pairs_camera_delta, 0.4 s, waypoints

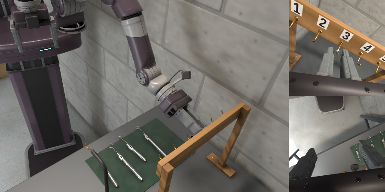R -337 -163 809, -6 75 66, 92 -21 33, 94. L 157 92 749, 64 72 -25, -60 27 -76, 19. Base. Camera 810, 6 -75 -66

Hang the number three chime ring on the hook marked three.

R: position x=+0 y=+0 z=+0 | L: position x=+1 y=+2 z=+2 grip=-4 | base forward=+0 left=+0 turn_left=+0.0
